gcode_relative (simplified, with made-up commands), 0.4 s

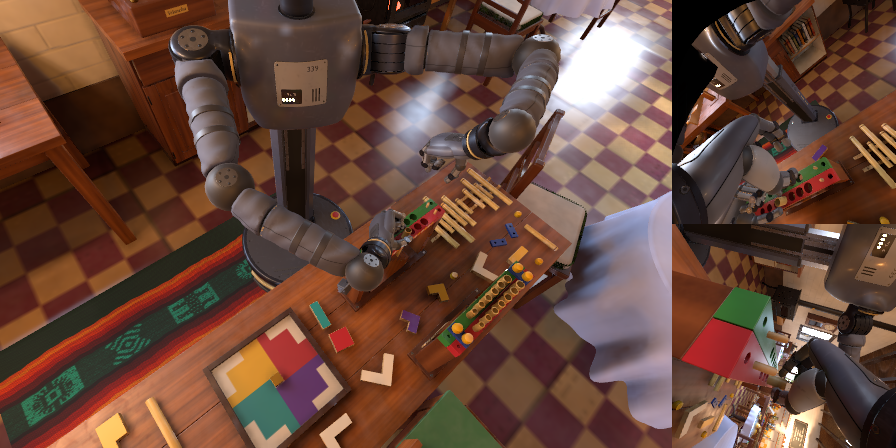R 464 196 1012, -14 88 -46, -99 -15 0, 10, tips 16 28 124, 16 62 126, 7 44 65, -10 42 58, -22 41 53. L 380 281 1122, 6 3 -100, 87 48 7, 34, tips 15 -22 124, 24 -71 125, 6 -71 125, -10 -40 66, -21 -39 59. Base. Camera 849 -106 1730, -51 17 -84, 20 98 8

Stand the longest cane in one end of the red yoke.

T1 G91 G1 X0.3 Y-0.7 Z7.8 A0.0 B0.0 C0.0 S10.9
T1 M100 (thumb) -1.4 1.4 0.0
T1 M100 (index) -0.8 2.2 -0.2
T1 M100 (middle) -0.9 0.8 6.9
T1 M100 (ring) 0.1 -0.1 4.2
T1 M100 (little) -0.6 -0.2 5.2
T2 G91 G1 X-2.5 Y2.7 Z-0.1 A0.0 B0.0 C2.5 S34.2
